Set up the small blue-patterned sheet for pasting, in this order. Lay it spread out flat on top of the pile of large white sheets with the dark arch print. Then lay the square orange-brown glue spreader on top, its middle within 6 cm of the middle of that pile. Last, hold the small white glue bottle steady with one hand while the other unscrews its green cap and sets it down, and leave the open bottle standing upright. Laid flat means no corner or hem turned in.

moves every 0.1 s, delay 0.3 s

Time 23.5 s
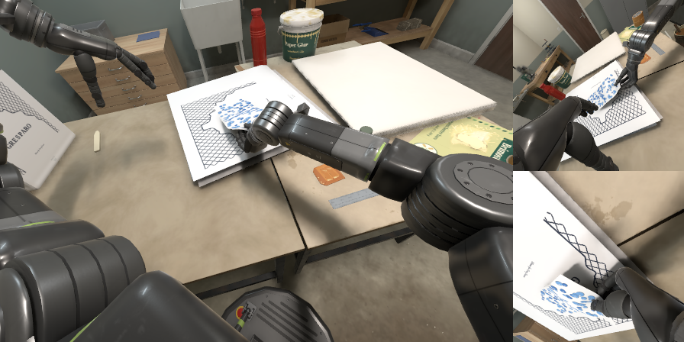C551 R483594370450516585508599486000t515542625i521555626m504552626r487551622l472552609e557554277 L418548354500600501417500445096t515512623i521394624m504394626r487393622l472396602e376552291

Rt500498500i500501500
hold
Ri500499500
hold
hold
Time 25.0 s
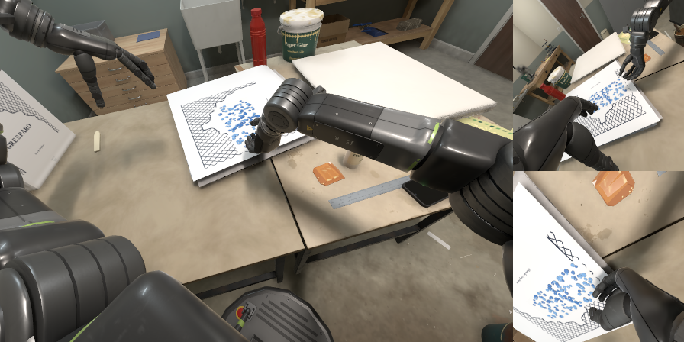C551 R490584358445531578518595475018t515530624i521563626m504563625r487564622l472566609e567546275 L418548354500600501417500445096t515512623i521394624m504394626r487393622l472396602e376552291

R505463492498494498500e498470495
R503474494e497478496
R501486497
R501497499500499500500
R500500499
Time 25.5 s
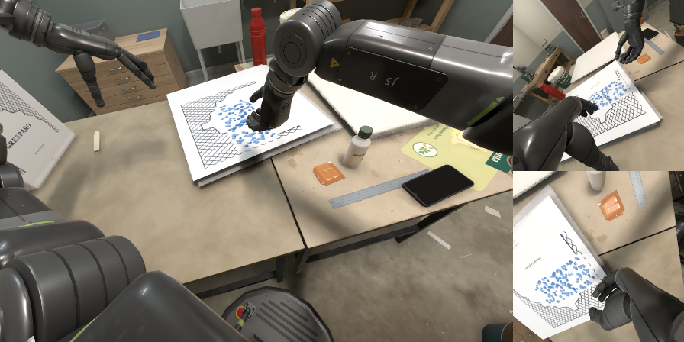C551 R493562353437537569525593472018t515530624i521563626m504563625r487564622l472565609e570530272 L418548354500600501417500445096t515512623i521394624m504394626r487393622l472396602e376552291

hold
R505497493499500502500t500495500i500505500m500505500r500505500l500506500 Lt500495501i500505501m500505499r500505500l500503502
R513495484497500505500t500489500i500511500m500511500r500511500l500511500
R523493475496499508500t500484500i500516500m500516500r500515500l500514500e533501487 Lt500494501i500505501m500505500r500505500l500503502
R531491467494498511500t500482500i500517500m500517500r500516500l500516500e543504481 Lt499493502i500503501m500501501r500504500l500503502
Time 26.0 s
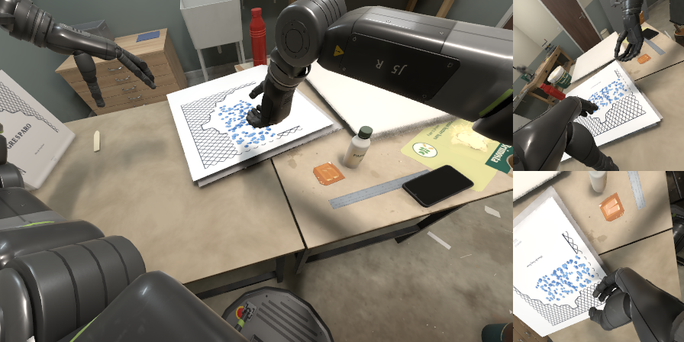C551 R493561353437537568525593472018t515530624i521563626m504563625r487564622l472565609e569527272 L418548354500600501417500445096t515512623i521394624m504394626r487393622l472396602e376552291

R535490463493498512500t500482500i500517500m500517500r500516500l501514500e546509477 Lt500484502i500508501m500504501
R536491462493498513500t500482500i500517500m500517500r500518500l501513498e547515473 Lt500496501i500502500m500502500
R536492462496497511500t500486500i500514500m500514500r500515499l501510497 Lt500488501i500505501m500505500
R538494463499496508500r500509499l499508497 Lt500509498i500496499m499500500
R540497464503495505500l499505498 L506499497500498500500m500499500
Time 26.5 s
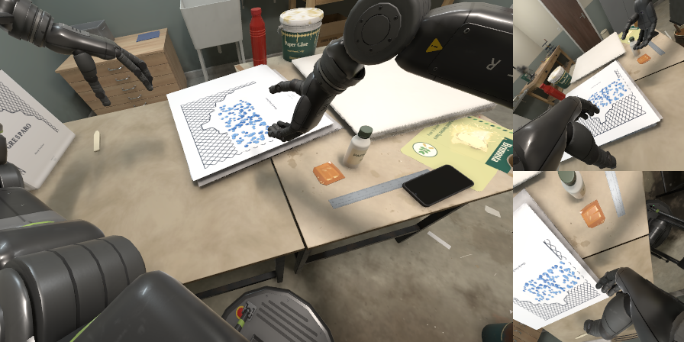C551 R505557339430533564511593465060t515509625i521585626m504585626r487584622l472587609e588529263 L418547354500600501417500445084t515501626i521403626m504400626r488401622l472401605e376552291

R541500466507494502500r500501500 L517500496500494500500t500510498
R540504470511494498500 L530501494500489500500
R535506476514494495500 L541502492500485500500
R531508482516494493500 L548502491501483500500
R528508485516495492500 L551503491501482500500
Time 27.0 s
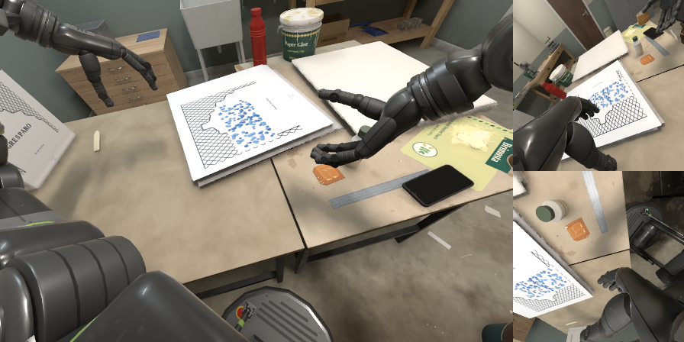C551 R527555319422522558503595468088t515495625i521599626m504598626r487599621l472598606e610538244 L422548353500600500420500440087t515504624i521402625m504402625r488401622l472401605e376552291

R527508485516495492500 L552503491500481500500
R527508485516495492500e513508464 L552503491500481499500
R528509485516495492500 L553502491501481499500
R527508485516496492500 L553502490500481499500
R527508485517496492500 L553503490500481499500e533472534
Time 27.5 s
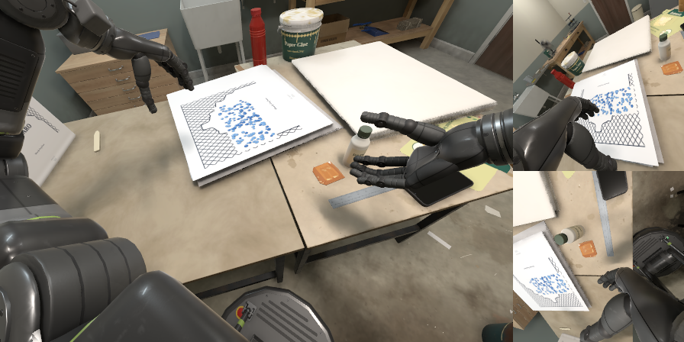C551 R541559311419516556516599495088t515495625i521599626m504598626r487599621l472598605e621545225 L445550350499600501441500420088t515505624i521401625m504402625r488401622l472401605e378547296

R528508486517495492500 L552503491500481500500
R528508486516495492500 L551501491501481500500
R527507485516496492500 L552502491500481499500
R527508485516496492500 L553503491500481499500
R527509485516495492500 L552504490500481500500e563467522
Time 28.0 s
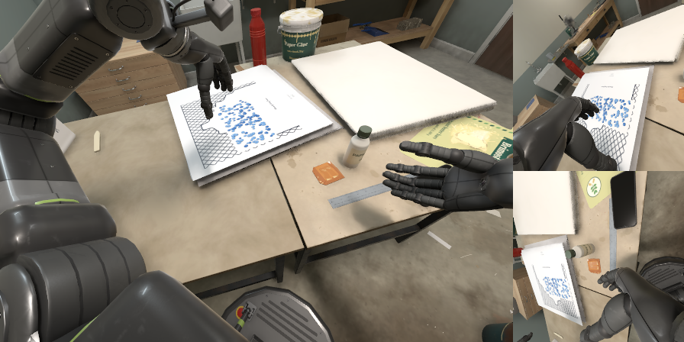C551 R556565303416511553530591529088t515495625i521599626m504598626r487599621l472598605e626551205 L475552345499600501475501403088t515505624i521401625m504402625r488401622l472401605e393534313

R528508486517495492500 L552506490501481500500e563459511
R527508485517495492500 L551509491501482499500e562457501
R527508485516496492500 L549515492501484499500e562466497
R526508486516496492500 L546521493500485499500e561475495
R526508487516495491500 L541528494500488499500e556491498
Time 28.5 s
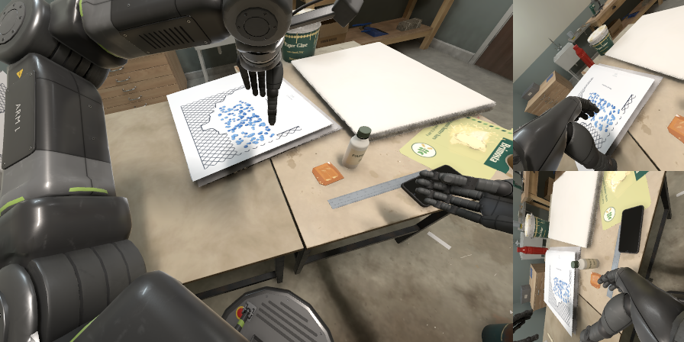C551 R571569296413509549539573557088t515495625i521599626m504598626r487599621l472598605e625555185 L503555341499600501509501400088t515505624i521401625m504402625r488401622l472401605e424517326

R526507487517495491500 L536533494501490499500e551504501
R525508486517495491500 L531540495500493500500e546513503
R525508486517495492500 L526543496500495500500
R521506488514496493500 L518538497
R513503492510497495500 L509526498
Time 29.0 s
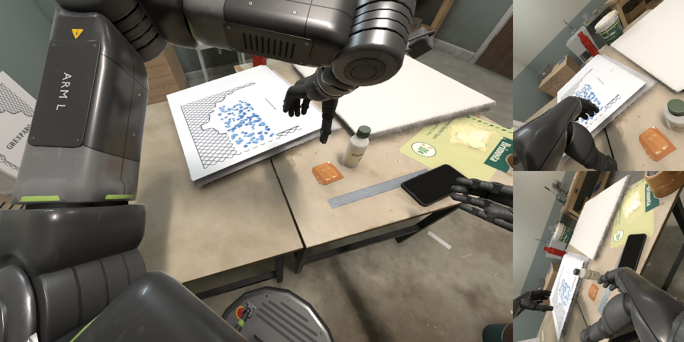C551 R585574288410508544542546578088t515495625i521599626m504598626r487599621l472598605e621556170 L526570338499600502532502405088t515505624i521401625m504402625r488401622l472401605e455507325

R508500495507498496500 L504516499
R506501496505498497500 L503513499500500499500
R506502496505499498500 L503514498
R504501497505498498500e498511499 L504514499
R506501496505498497500e496521499 L504514499
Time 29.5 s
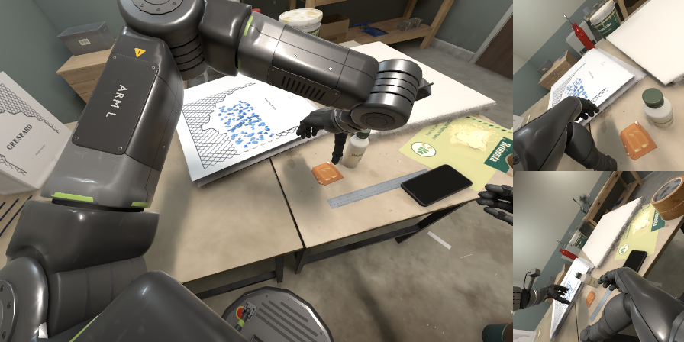C551 R594577284409509540541526587088t515495625i521599626m504598626r487599621l472598605e619557166 L533586337499600502535502406088t515505624i521401625m504402625r488401622l472401605e468515327

R510503494507498496500e492534498 L505520499
R515504492509498496500e488544499 L507527498
R517504491510497495500e485548501 L509530498
R515503491509497495500e485544505 L508527499
R511502493507498497500e487535507 L506523499e511519501
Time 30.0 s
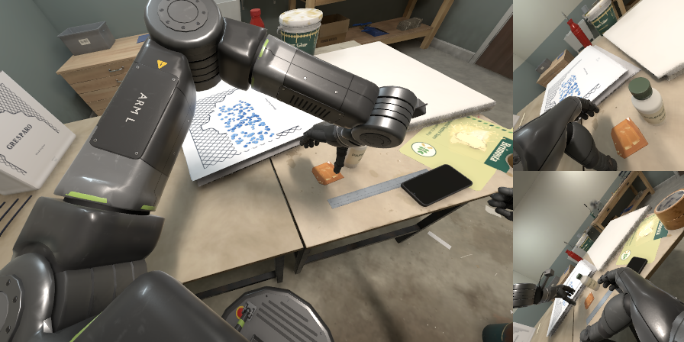C551 R599579281408509538539514591088t515495625i521599626m504598626r487599621l472598605e617565165 L536595336499600501535502406088t515505624i521401625m504402625r488401622l472401605e472520328

R505501496504499498500e492520505 L505519499
L504515499
hold
L500502499
hold
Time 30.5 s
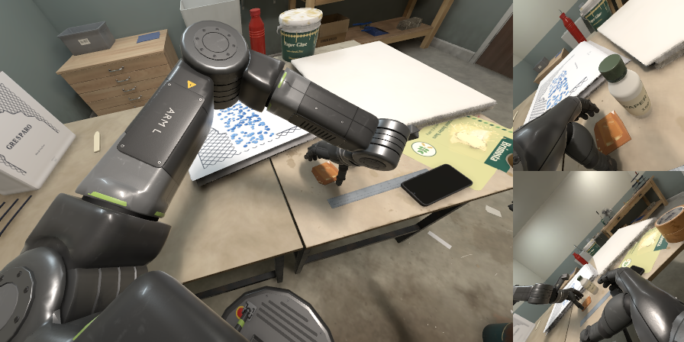C551 R605580278407510536536501593088t515495625i521599626m504598626r487599621l472598605e610584166 L540608335499600501535502406088t515505624i521401625m504402625r488401622l472401605e479529328

hold
hold
hold
R498499500 L497499500
L497499501
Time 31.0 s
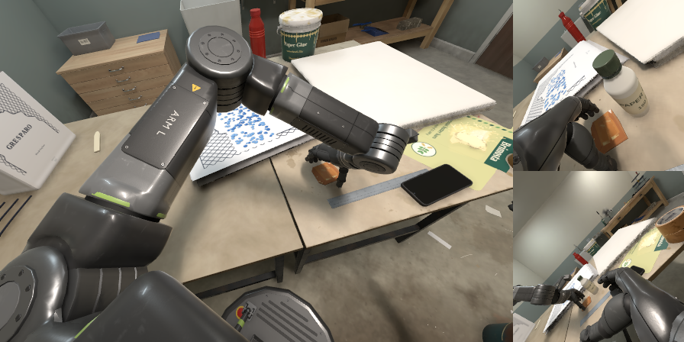C551 R605580278407511536536500593088t515495625i521599626m504598626r487599621l472598605e610584166 L541610335499600501535502406088t515505624i521401625m504402625r488401622l472401605e480531328

hold
R498498500
hold
hold
R499499500 L498500500500499500500
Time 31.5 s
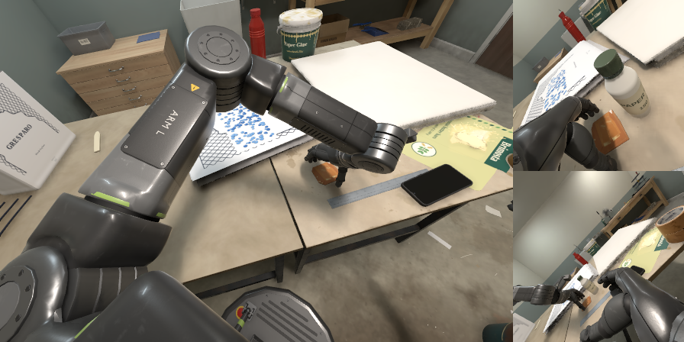C551 R605581278407511536536500593088t515495625i521599626m504598626r487599621l472598605e610584166 L540610336499600501535502406088t515505624i521401625m504402625r488401622l472401605e480531329

L498503500500497500500
L499506500
L499506501
L499504501
L498502500
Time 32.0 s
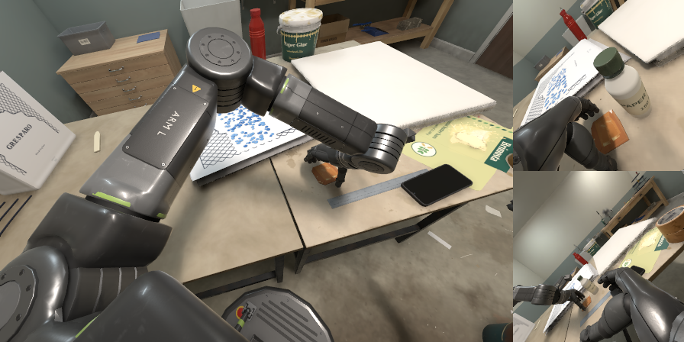C551 R605581278407511536536500593088t515495625i521599626m504598626r487599621l472598605e610585167 L540611336499600501537502407088t515505624i521401625m504402625r488401622l472401605e480531329

L498501500
L499502500
L499502500
hold
hold
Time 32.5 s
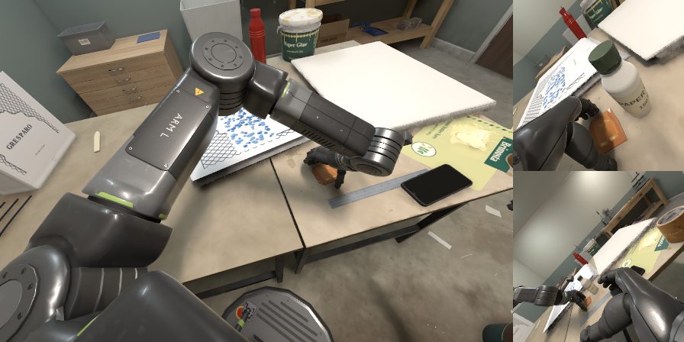C551 R605581278407511536536500593088t515495625i521599626m504598626r487599621l472598605e610584167 L540613336499600501537502407088t515505624i521401625m504402625r488401622l472401605e480533329

Lt500494500i500505500m500505500r500505500l500502501
L499501499
Lt500493500i500505500r500505500l500502501
Lt500492501i500505500m500505500r500505500l501503501
L498500500t500492501i500505500m500505500r500505500
